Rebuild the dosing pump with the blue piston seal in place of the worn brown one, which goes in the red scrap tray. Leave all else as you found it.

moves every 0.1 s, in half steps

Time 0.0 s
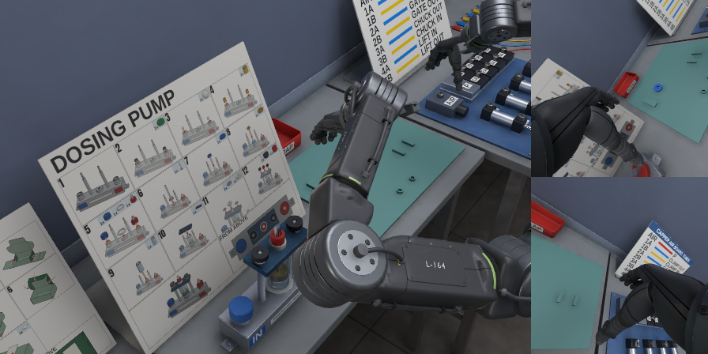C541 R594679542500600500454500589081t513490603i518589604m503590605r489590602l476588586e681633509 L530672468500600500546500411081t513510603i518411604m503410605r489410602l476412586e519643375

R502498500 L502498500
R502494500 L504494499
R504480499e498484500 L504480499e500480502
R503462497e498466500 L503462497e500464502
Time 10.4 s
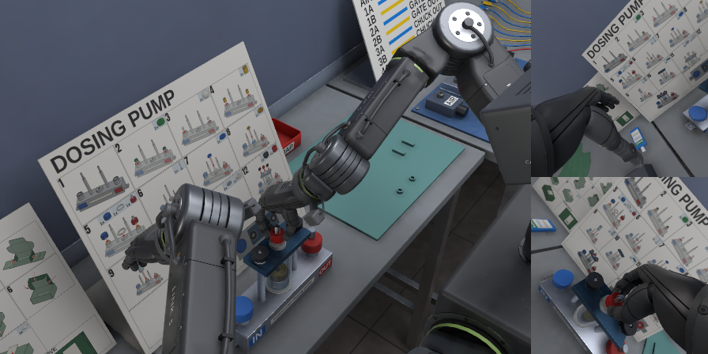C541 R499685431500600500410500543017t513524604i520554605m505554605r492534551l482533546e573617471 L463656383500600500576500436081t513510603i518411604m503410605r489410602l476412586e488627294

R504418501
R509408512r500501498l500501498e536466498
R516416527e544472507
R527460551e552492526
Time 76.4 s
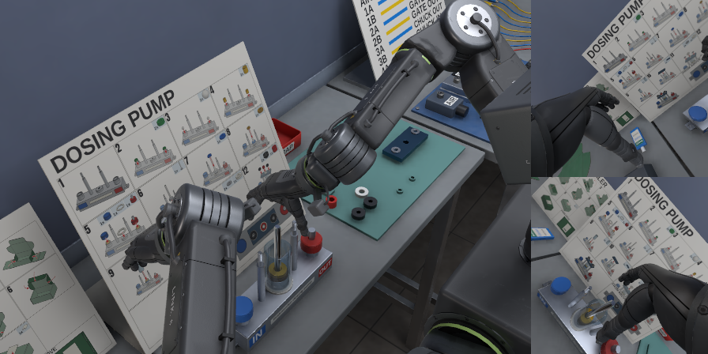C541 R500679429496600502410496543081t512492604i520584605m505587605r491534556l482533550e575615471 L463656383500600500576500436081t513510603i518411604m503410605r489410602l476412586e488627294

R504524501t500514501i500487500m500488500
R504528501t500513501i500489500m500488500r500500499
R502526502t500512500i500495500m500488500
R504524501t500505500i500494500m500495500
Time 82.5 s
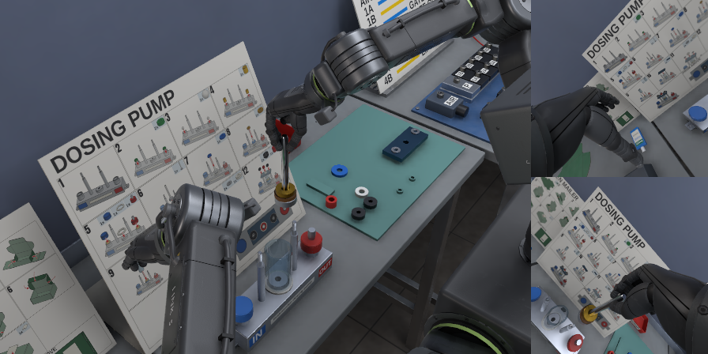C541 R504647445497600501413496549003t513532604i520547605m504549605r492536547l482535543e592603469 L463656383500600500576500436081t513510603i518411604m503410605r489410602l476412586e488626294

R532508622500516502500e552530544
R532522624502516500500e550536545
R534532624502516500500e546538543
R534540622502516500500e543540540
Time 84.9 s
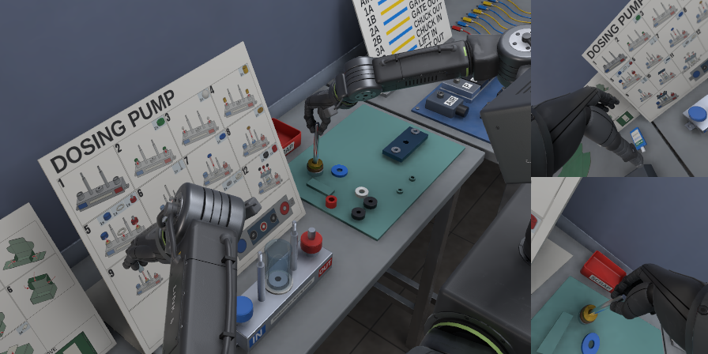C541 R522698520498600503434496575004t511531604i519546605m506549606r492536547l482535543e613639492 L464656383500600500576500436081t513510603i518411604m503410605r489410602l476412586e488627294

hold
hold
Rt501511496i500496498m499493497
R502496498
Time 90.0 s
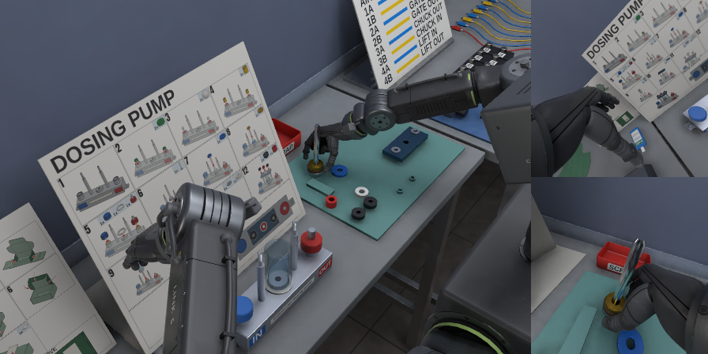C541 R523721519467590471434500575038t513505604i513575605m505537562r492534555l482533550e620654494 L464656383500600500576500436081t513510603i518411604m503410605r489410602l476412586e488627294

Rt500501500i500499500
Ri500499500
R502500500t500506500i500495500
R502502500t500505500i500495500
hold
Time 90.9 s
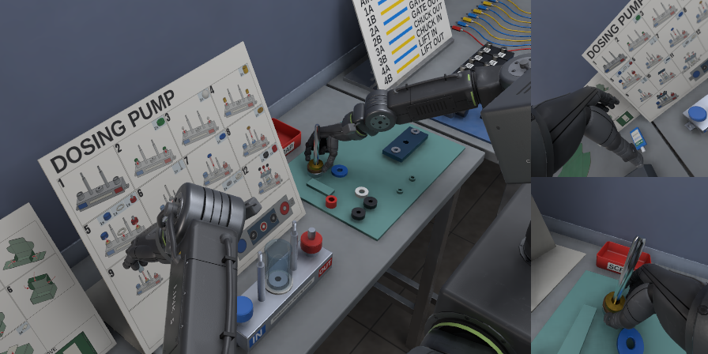C541 R523721520467590471434500575025t513513604i513565605m505537562r492534555l482533550e620654494 L464656383500600500576500436081t513510603i518411604m503410605r489410602l476412586e488627294

Rt500504500i500495500
Rt500504500i500495500
Rt500504500i500495500
Rt500504500i500495500
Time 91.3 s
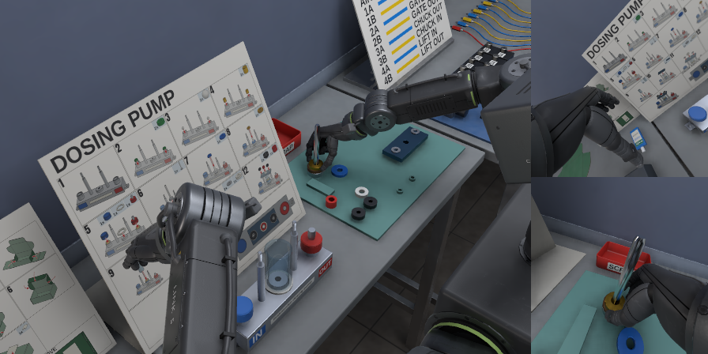C541 R523721520467590471434500575019t513517604i513561606m505537562r492534555l482533550e620654494 L464656383500600500576500436081t513510603i518411604m503410605r489410602l476412586e488627294

Rt500504500i500499500
Rt500502500i500496499
Rt500507499i501491498m500500498r500500499l500500499
Rt501511498i502486497m500500497r500500497l501500498
hold
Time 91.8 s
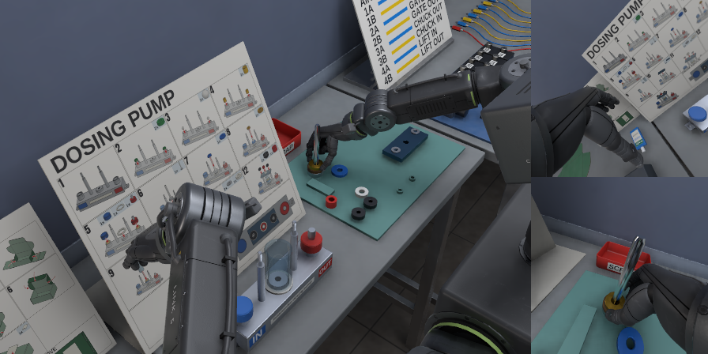C541 R523721520467590471434500575017t513518605i513559605m505537561r492534554l482533549e620654494 L464656383500600500576500436081t513510603i518411604m503410605r489410602l476412586e488627294

Rt501512497i502486497m500500497l501500498
Ri501487497m500500497r500500498l500500498
Rr500500498l500500498
Rm500500497r500500498l500500498
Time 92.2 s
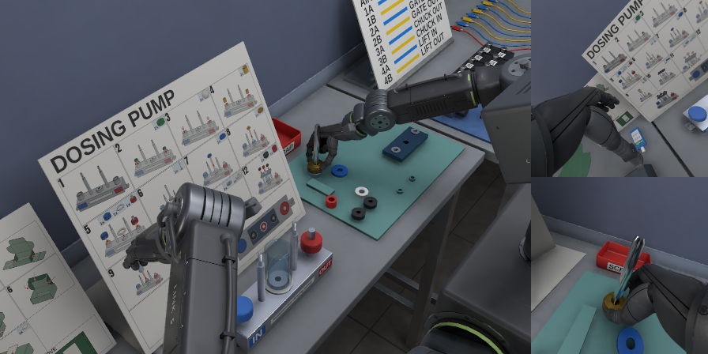C541 R523721520467590471434500575017t513519604i513559606m506537557r492534552l482533547e620654494 L464656383500600500576500436081t513510603i518411604m503410605r489410602l476412586e488627294

hold
Rm500500498r500500498l500501498
R502494498m500500498r500500498
R502486498
R502468498
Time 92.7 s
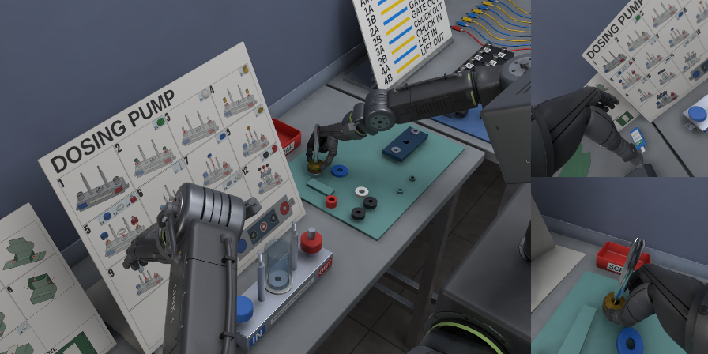C541 R523721520467590471434500575017t513519604i512559605m506537554r492534549l482534544e620654494 L464656383500600500576500436081t513510603i518411604m503410605r489410602l476412586e488627294

R502450498m500501499r499501499l500501499
R502430498
R502414498e512472498
R502404498e515464495
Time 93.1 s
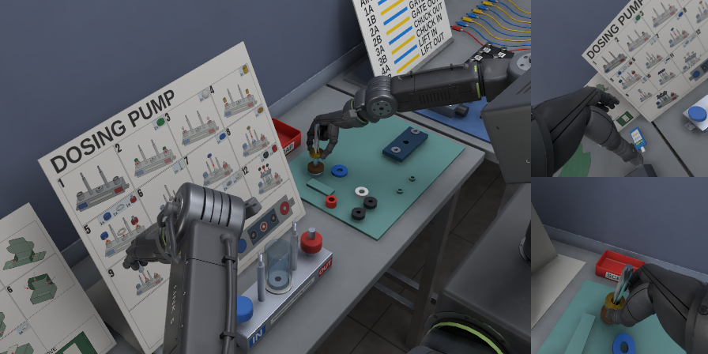C541 R523711520467590471434500575017t513518604i512559605m506538553r491535548l482535544e622651494 L464656383500600500576500436081t513510603i518411604m503410605r489410602l476412586e488627294

R502400498r500501499l500501499
R502400498
R502400498
R510414498
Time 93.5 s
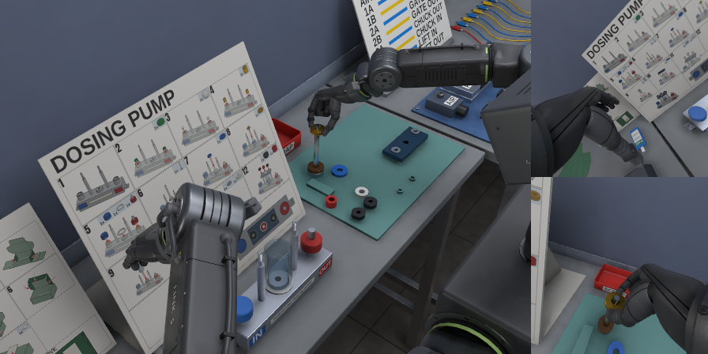C541 R523694520467590471434500575017t513518604i512559605m506538553r491535547l482536543e625646493 L464656383500600500576500436081t513510603i518411604m503410605r489410602l476412586e488627294

R522432499
R539468502
R554504503
R562536503
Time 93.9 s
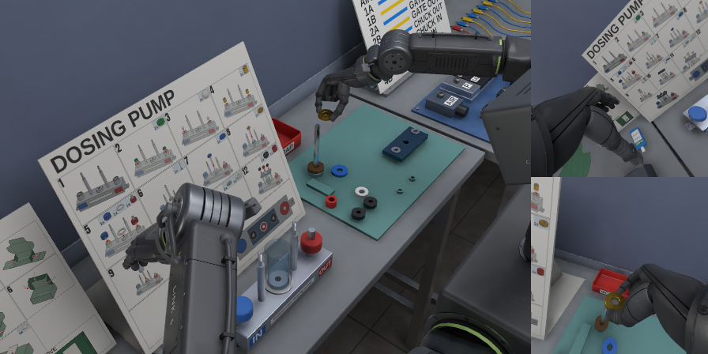C541 R528687520467590471434500575017t513518604i512559605m506538553r491535547l482536543e630645491 L464656383500600500576500436081t513510603i518411604m503410605r489410602l476412586e488627294

R564558503
R566570502
R564574503e550526485
R564576503e546522484
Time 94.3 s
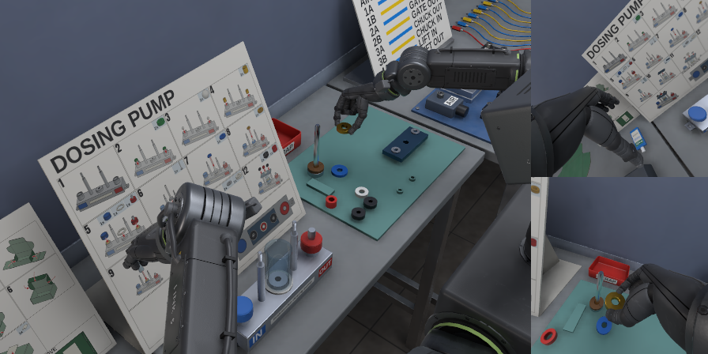C541 R539698521467590471434500575017t513518604i512559605m506538553r491535547l482536543e639651489 L464656383500600500576500436081t513510603i518411604m503410605r489410602l476412586e488627294

R560574504
R551574501
R541574501
R529572500
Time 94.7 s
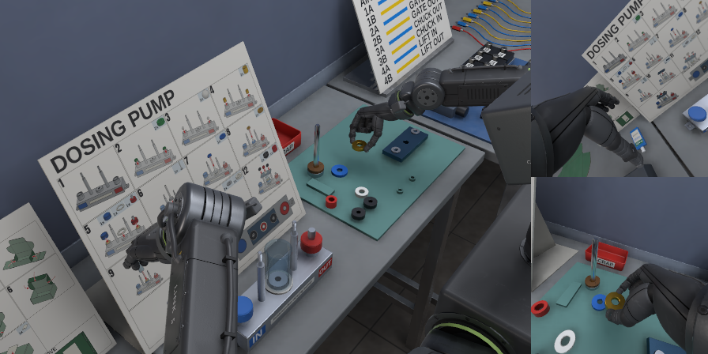C541 R548711521467590471434500575017t513518604i512559605m506538553r491535547l482536543e645654487 L464656383500600500576500436081t513510603i518411604m503410605r489410602l476412586e488627294

R520570500
R512562499
R506556499
R504542499
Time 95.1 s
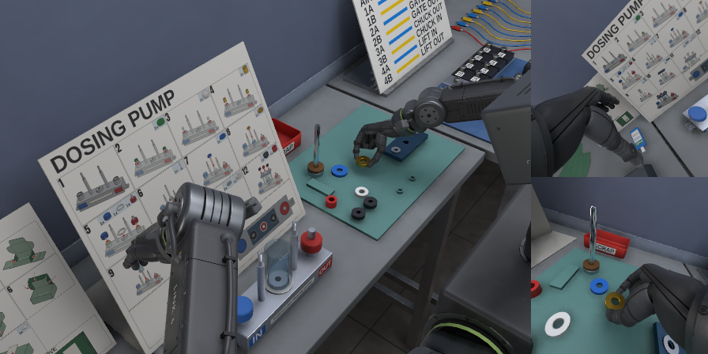C541 R550722521467590471434500575017t513518604i512559605m506538553r491535547l482536543e644656488 L464656383500600500576500436081t513510603i518411604m503410605r489410602l476412586e488627294

R502528498
R502514498
hold
hold
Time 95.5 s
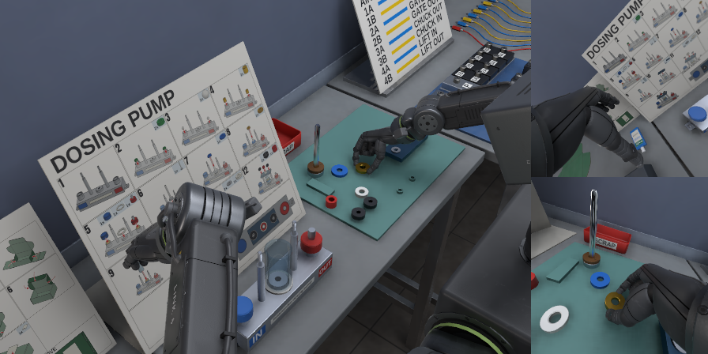C541 R551726521467590471434500575017t513518604i512559605m506538553r491535547l482536543e643657488 L464656383500600500576500436081t513510603i518411604m503410605r489410602l476412586e488627294

hold
Rt501510498i502489497r500501500
R500500498t500504499i501495499
Rt500499500i500501500r500499500
R502498498t500499500r500499500
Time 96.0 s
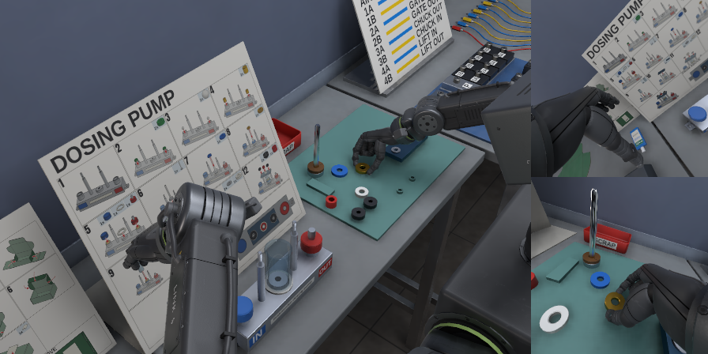C541 R550726521467590471434500575019t512517604i513559605m506538553r492536547l482536543e643657488 L464656383500600500576500436081t513510603i518411604m503410605r489410602l476412586e488627294

R502484498t500499500i499502500
R498468498t500498500i500502500
R479448496t500496500i500505500
R454440495t500490500i500510500m500499504r500499503l500499501
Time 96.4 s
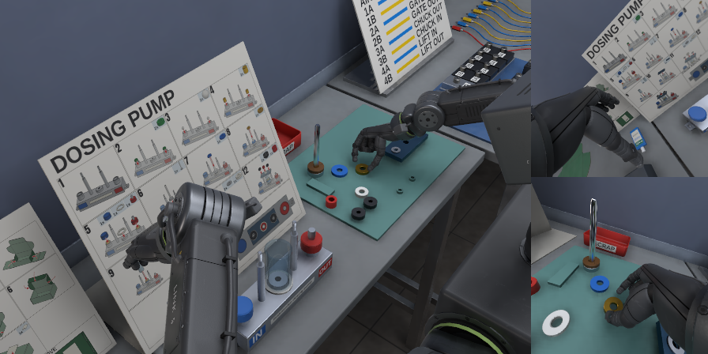C541 R550722521467590471434500575022t512515604i512562606m506538553r492535547l482536543e644657488 L464656383500600500576500436081t513510603i518411604m503410605r489410602l476412586e488627294

R423452492t500487500i500514500m500498506l500499503e441474521
R398472491t500490500m500499506r500499506l501498505
R389488489m500500505l500499503
R394496490m500500504l501498503
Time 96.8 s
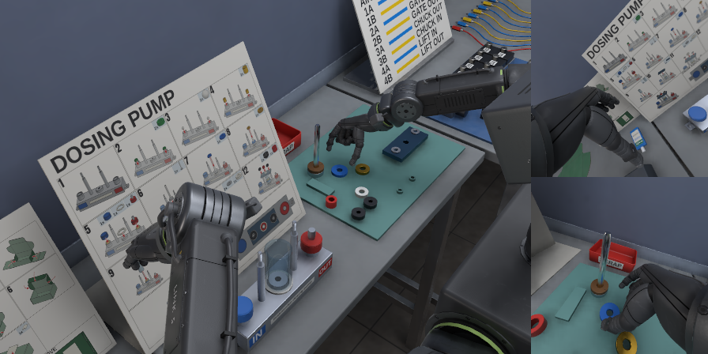C541 R534716520468590471434501575040t512503604i512576606m506536560r492534552l482534547e631653492 L464656383500600500577500436081t513510603i518411604m503410605r489410602l476412586e488627294

R420506490r500500502l500499502
R447514493r500500502l501499502
R477514497
Rl500500501
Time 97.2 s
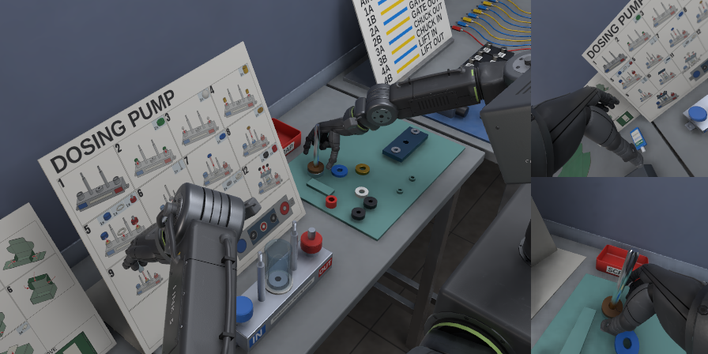C541 R523718519468590471434500575041t512503604i512576606m506536562r492534555l482532549e621653494 L463656383500600500576500436081t513510603i518411604m503410605r489410602l476412586e488627294

R500502498
hold
hold
hold
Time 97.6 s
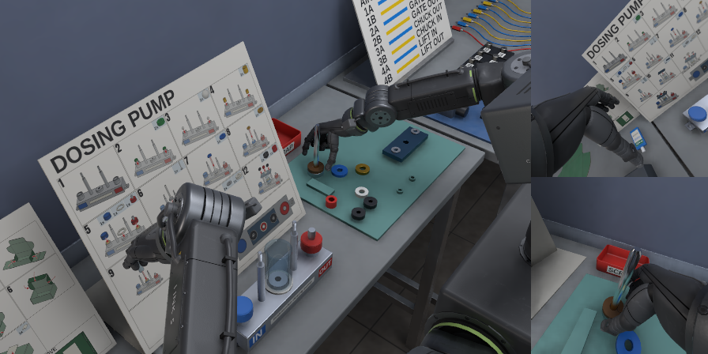C541 R523718519467590471434500575041t512503604i512576606m506536562r492534555l482532550e620653494 L464656383500600500576500436081t513510603i518411604m503410605r489410602l476412586e488627294

R503508497t500505500i500496500
R503518497
R503526497t500505500
R502526498t500504500i500496500
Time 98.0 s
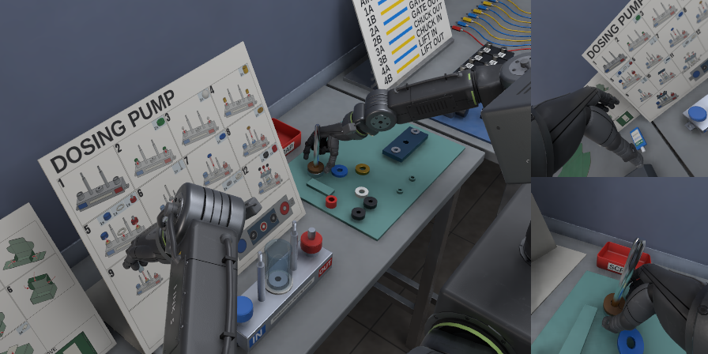C541 R523721519467590471434500575034t512507604i512573606m506536562r492534555l482532550e620654494 L464656383500600500576500436081t513510603i518411604m503410605r489410602l476412586e488627294

R502518498t500504500i500496500
Rt500504500i500496500
Rt500504500i500496500
Rt500504500i500496500
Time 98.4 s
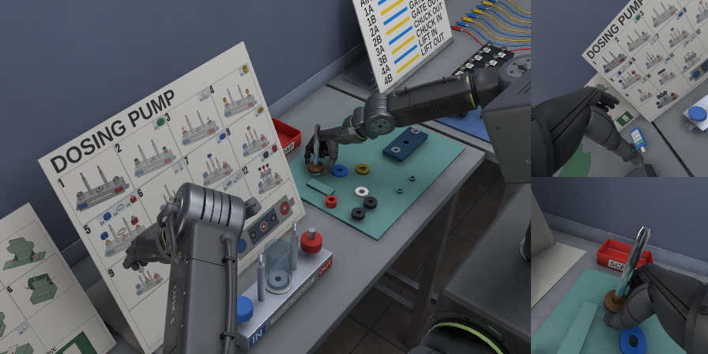C541 R523723519467590471434500575027t512512604i512568606m506536562r492534555l482532550e619655494 L464656383500600500576500436081t513510603i518411604m503410605r489410602l476412586e488627294

Rt500504500i500495500
Rt500504500i500495500
Rt500504500i500494500
Rt500504500i500499500
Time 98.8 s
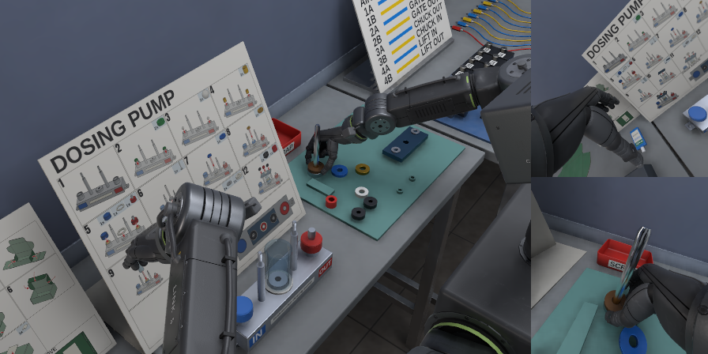C541 R523723519467590471434500575021t512516604i512564606m506536562r492534555l482532550e619655494 L464656383500600500576500436081t513510603i518411604m503410605r489410602l476412586e488627294

Rt500504500
Rt501502500i501494499
Rt501506499i502489498m500500498r500500499l500501499
Rt501510498i502484497m500500497r500500497l501500498
Rt500511498i501486497l501501498
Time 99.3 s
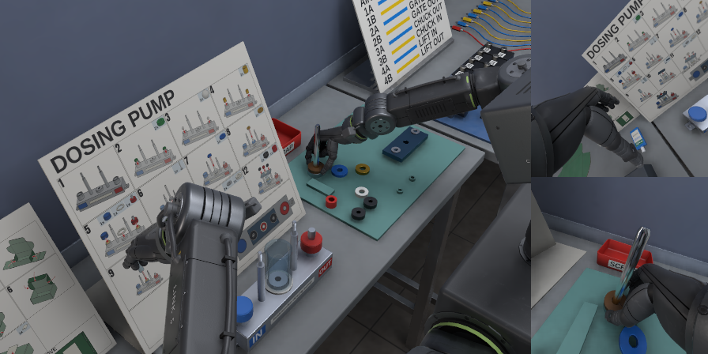C541 R523723519467590471434500575020t513517604i513562605m506536560r492534553l482533548e619655494 L464656383500600500576500436081t513510603i518411604m503410605r489410602l476412586e488627294

Rt501512498m500500497l501501498
Rm500500497r500500498l501500498
Rr500500498l500500498
R504492499m500500497r500500498l500500498
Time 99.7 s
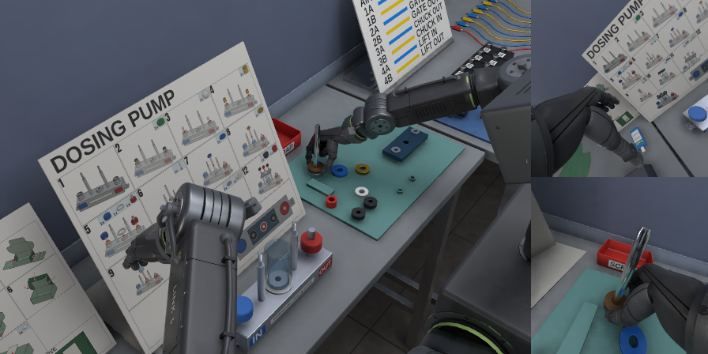C541 R523723519467590471434500575020t513517604i512562605m506536557r492534551l482533546e619655494 L464656383500600500576500436081t513510603i518411604m503410605r489410602l476412586e488627294

R502484500
R502466498m500500497r500500498l500500498
R502450498e508478498
R502434498e512474498
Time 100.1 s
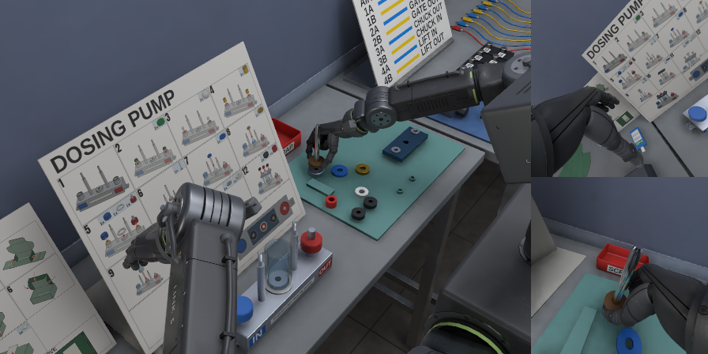C541 R523718519467590471434500575020t513517605i512562605m506536554r492534549l482533544e621653494 L464656383500600500576500436081t513510603i518411604m503410605r489410602l476412586e488627294

R502420498m500501499r500501499l500501499e512472498
R502412498e516474497
R502406498e517470494
R502406498
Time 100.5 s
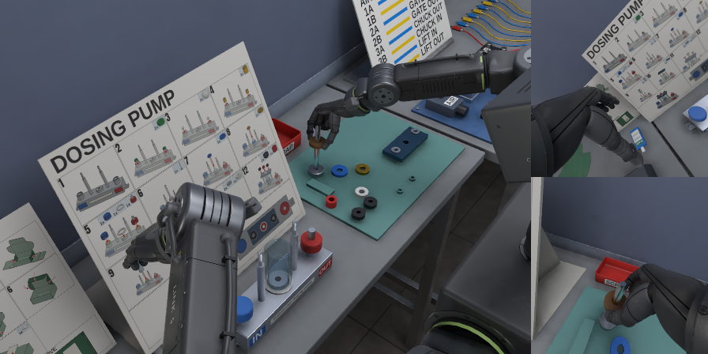C541 R523703519467590471434500575020t513517605i512562605m506537553r492534548l482534543e623648493 L464656383500600500577500436081t513510603i518411604m503410605r489410602l476412586e488626294

R502406498r500501499l500501499
R500406500
R497410503500504500500
R488430511500510500500
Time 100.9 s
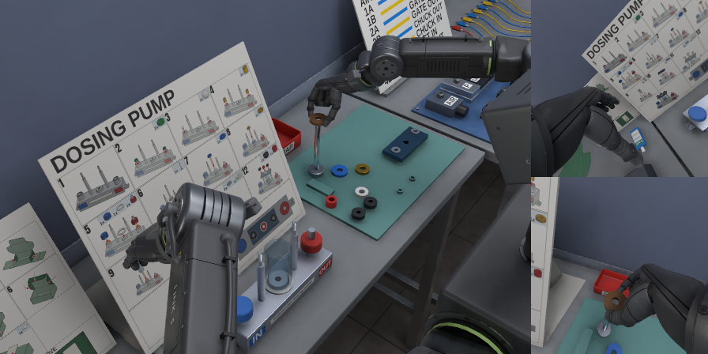C541 R523688520467590472435500576020t513517605i512562605m506537553r492535547l482535542e625644492 L464656383500600500576500436081t513510603i518411604m503410605r489410602l476412586e488627294

R479454517500518500500
R465490528500526500500e455480501
R458520535500534500500e443484502
R451544541500538502500
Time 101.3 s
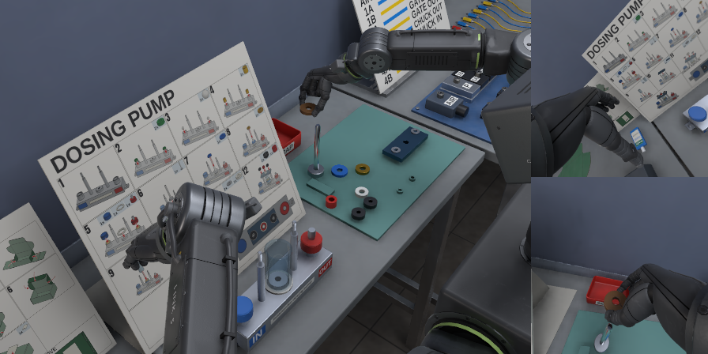C541 R518685524464590476445501584020t513517605i512562605m506537553r492535547l482535542e619641493 L464656383500600500577500436081t513510603i518411604m503410605r489410602l476412586e488627294

R449556541500540502500t500512498r499501499
R449560541502540502500
R449562541502540500500
R449560541502540500500
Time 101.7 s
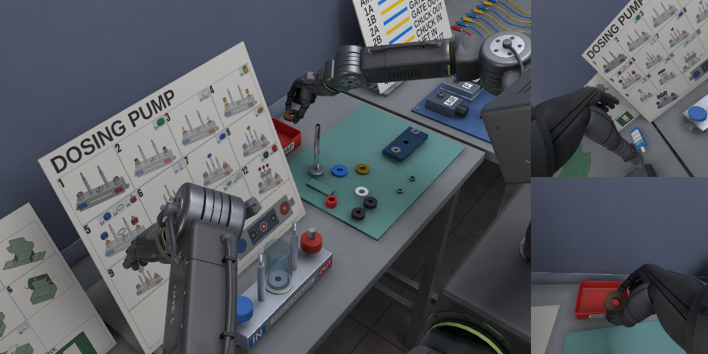C541 R508696533459590486468501595020t512516605i512562605m506537553r491536547l482535542e606642493 L464656383500600500577500436081t513510603i518411604m503410605r489410602l476412586e488627294

R450560543500540502500
R449560541502540502500
R451560541502540502500e399540476
R456558536502536500500e402538470
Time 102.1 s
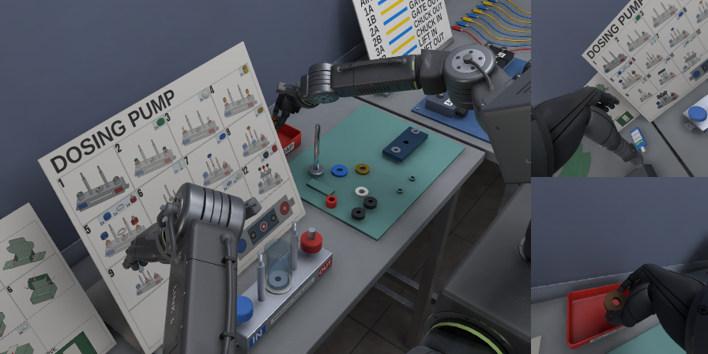C541 R499707540457590496491500600020t512516605i512562605m506537553r491536547l482535542e591647491 L464656383500600500577500436081t513510603i518411604m503410605r489410602l476412586e488627294

R465554530502530500500
R477544519502520500500
R488532511502512502500
R495518505
